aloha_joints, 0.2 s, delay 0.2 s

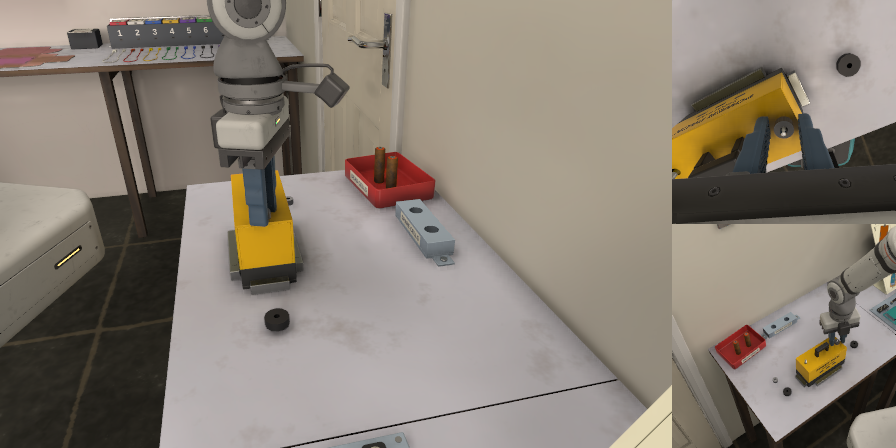R joints -25 17 129 0 34 21, 415 165 924, -1 0 -100, 5 -100 0, 26. Torso joints 493. Base. Camera 605 -312 1182, -18 86 -49, 98 20 -1
[-0.433, 0.304, 2.249, 0.006, 0.596, 0.375, 0.23, 0.493, 0.000, 0.000, 0.000]

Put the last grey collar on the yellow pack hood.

[-0.433, 0.273, 2.240, 0.005, 0.635, 0.371, 0.23, 0.493, 0.000, 0.000, 0.000]
